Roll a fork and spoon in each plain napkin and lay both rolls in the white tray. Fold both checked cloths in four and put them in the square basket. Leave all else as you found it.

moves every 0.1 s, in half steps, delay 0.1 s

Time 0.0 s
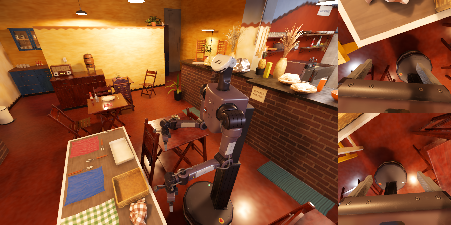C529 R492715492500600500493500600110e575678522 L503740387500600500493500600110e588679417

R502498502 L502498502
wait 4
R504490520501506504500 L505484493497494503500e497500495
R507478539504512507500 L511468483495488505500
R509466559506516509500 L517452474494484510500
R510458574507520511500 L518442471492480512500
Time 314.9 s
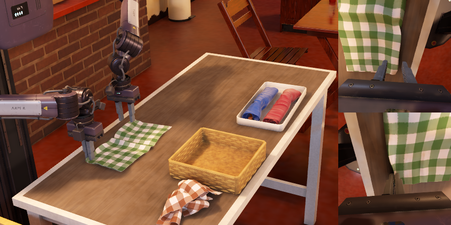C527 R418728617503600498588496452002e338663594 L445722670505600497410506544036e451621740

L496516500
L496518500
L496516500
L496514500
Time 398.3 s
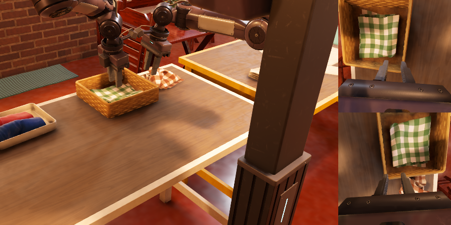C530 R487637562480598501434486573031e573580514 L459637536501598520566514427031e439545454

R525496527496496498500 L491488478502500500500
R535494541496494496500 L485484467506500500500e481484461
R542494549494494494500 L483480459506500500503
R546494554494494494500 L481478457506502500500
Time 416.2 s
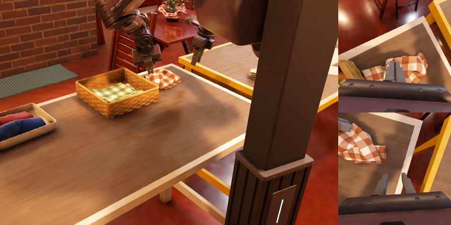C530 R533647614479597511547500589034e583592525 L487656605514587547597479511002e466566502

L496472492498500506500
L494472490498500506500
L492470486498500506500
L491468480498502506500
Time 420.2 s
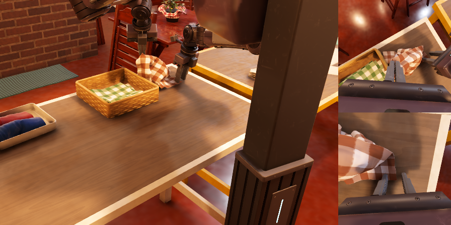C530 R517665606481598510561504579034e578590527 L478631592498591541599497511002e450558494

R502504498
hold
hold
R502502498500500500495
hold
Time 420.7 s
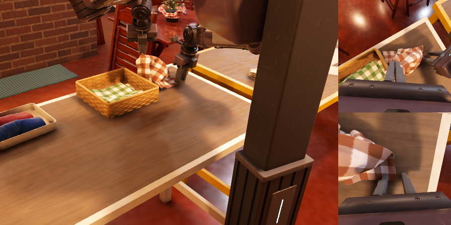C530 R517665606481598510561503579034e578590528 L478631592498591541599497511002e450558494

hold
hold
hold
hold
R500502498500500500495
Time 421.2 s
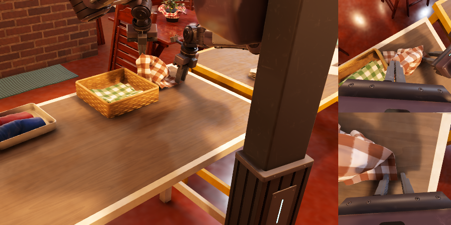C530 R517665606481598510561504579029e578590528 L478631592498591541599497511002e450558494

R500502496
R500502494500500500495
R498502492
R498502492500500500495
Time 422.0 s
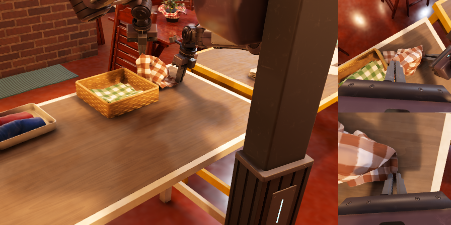C530 R516665605481598510561504579008e577590527 L478631592498591541599497511002e450558494

R496504490
R498504490500500498497
hold
R502504494500500500500
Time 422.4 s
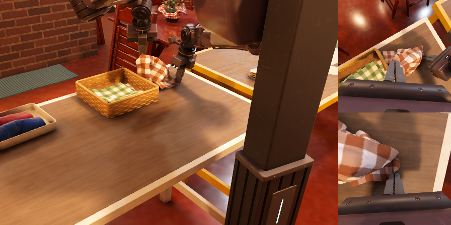C530 R515665604482598510561503579002e577590527 L478631592498591541599497511002e450558494

R504504496500500500504
hold
hold
hold
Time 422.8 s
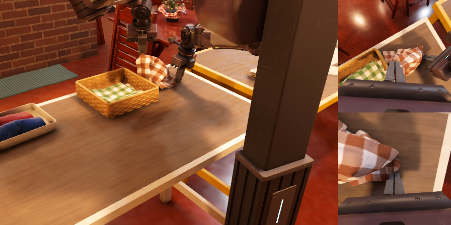C530 R515665604481598510561503579002e577590526 L478631592498591541599497511002e450558494

hold
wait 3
R502504496e510500514
Re519500525
Re521496529
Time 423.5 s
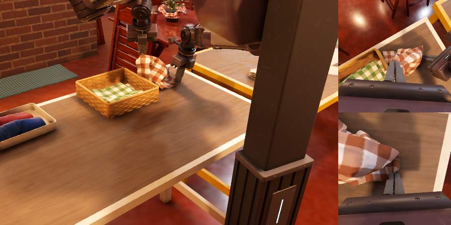C530 R515665604481598510561503579002e578590527 L478631592498591541599497511002e450558494

Re519492531
Re517490533
Re515490535
Re515488537
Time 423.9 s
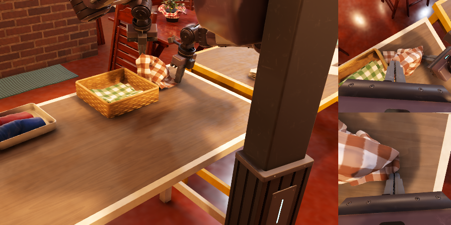C530 R515665604482598511561503579002e583590533 L478631592498591541599497511002e450558494

Re513484538
Re511482538
Re509480540 L500500498
Re507476540
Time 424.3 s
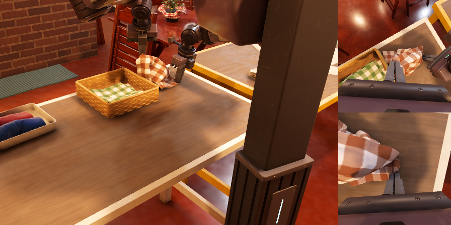C530 R515665604482598511561503579002e587587540 L478631592498591541599497511002e450558494

Re505474540
Re503472540
Re501472540
R504504496e499470538
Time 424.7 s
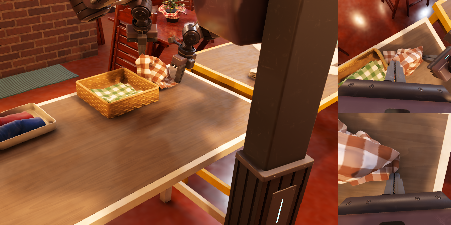C530 R515665604482598511561503579002e589583548 L478631592498591541599497511002e450558494

Re497470536
Re495468534
Re493468532
R504502496e491468530
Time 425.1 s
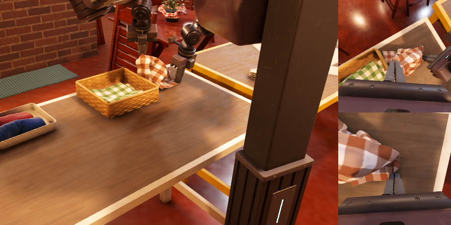C530 R515665604481598511561503579002e590577555 L478631592498591541599497511002e450559494

R506496496500496500500e495476522 L502496498
R510488498502494498500 L504492498502500502500
R514474500504490496500 L506488496504500504500
R514464502506486496500 L508486494506500504500
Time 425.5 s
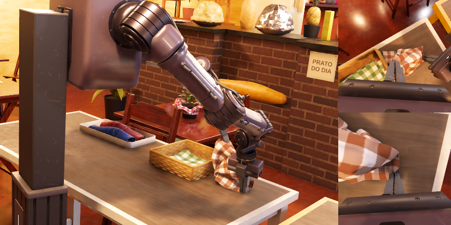C515 R577667624509598519585502447002e540575545 L563633660541591505519497402002e462561680

R506460485497486494500 L497482492505500495500
R504458482497484494500 L497482492505498495500
R508454481497480492500 L495478491505496495500
R509450477495476487500 L493474489503492492500
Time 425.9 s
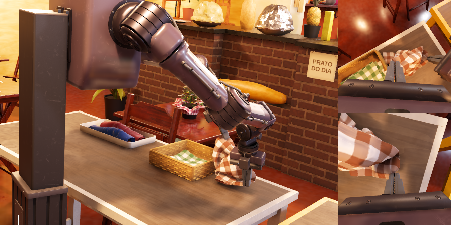C515 R579659621512598518590497457002e542573539 L562630659544589509519500402002e461561681

R509446475496476485500 L495472491503490492500
R509444475496476485500 L493470491503490492500
R509444475497474488500 L493470491503488492500
R509444475497474488500 L493470491503488492500
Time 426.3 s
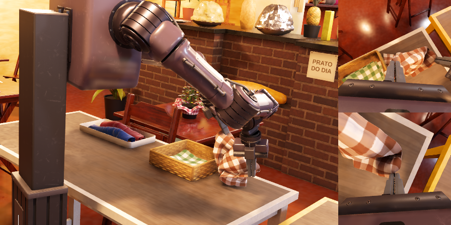C515 R581647616519597518596486474002e546569531 L561624657549586514526501403002e459561682

R511444477495474487500 L493470491503490492500
R511444477496474485500 L493470491503490492500e502496502
R509444475496476485500 L493472491503490490500
R509444475497476488500 L493470491503490490500
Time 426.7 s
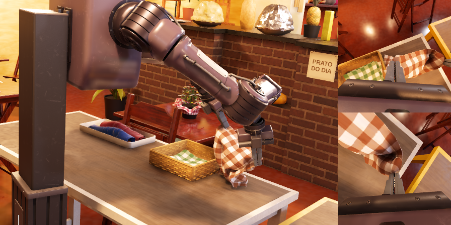C515 R584635611525595520597476495002e549564524 L560618655552583520534501406002e458561683

R511444479497474488500 L491468491503488492500
R509444479498474486500 L491466489503488492500
R508442483502476484500e508470465 L489464487505490493500
R508438485506476485500 L487460486505490491500
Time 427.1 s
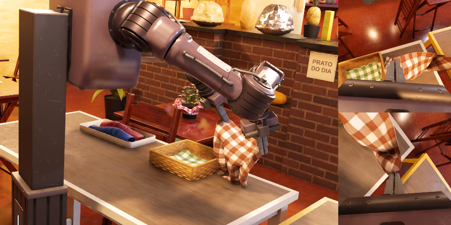C515 R586623606530592523593466514002e551559516 L559611653556579526542500409002e459562682

R506438487506476485500 L486460486505488491500
R506440487508476483500 L486458486507488491500e520508480
R505446489508480485500 L487462488507490493500e525508477
R503456490505482489500 L492464483505494493500e514532463
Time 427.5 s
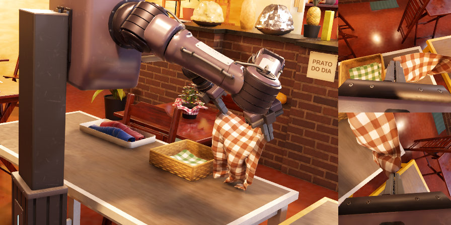C515 R588609602537587533584454528002e550553505 L557602650559573534549501413002e461564679

R503460494505484489500 L494468483503494492500e489588424
R503454494505482489500e489492471 L487468492505490493500e473606400
R503444490506480487500 L478464495507486493500e478576415
R502438486508478485500 L479456491507486491500e488538446
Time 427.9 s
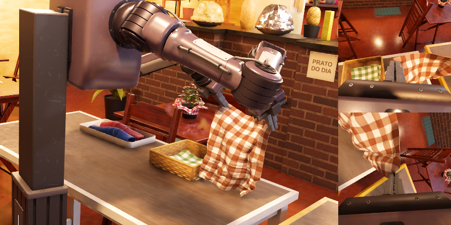C515 R589601601539583541576446536002e548549498 L556596647561570538553500415002e459580663

R504438486508476483500 L481454488507488489500e497516473
R503448490506480485500 L485462488507490491500e501506490
R500464496505486491500 L491474493505492495500e502500500
R500478500503492494500 L494486499e502498502
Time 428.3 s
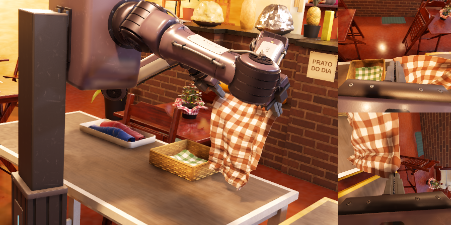C515 R591587597541575552561435545002e545543489 L552587645561563548562501421002e457587654

L496494502e502498504
L496498500e504496504
Le504496502
hold
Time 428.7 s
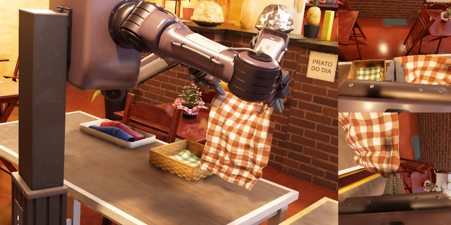C515 R591585597541573555558433547002e544542487 L552585645561562550563501422002e457587654

hold
R496498500500498500500
hold
hold
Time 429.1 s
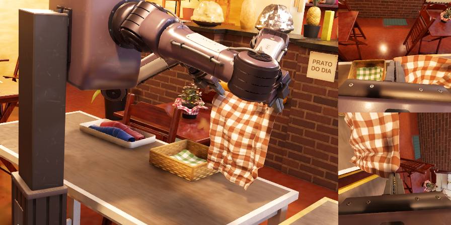C515 R591585597540573555558433547002e544542487 L551585644561562550563501422002e457587653

hold
hold
hold
hold
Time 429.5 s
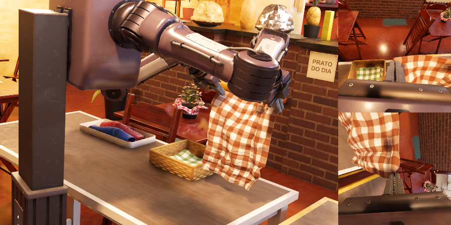C515 R591585597540573555558433547002e544542487 L552585645561562550563501422002e457587653

hold
hold
hold
hold
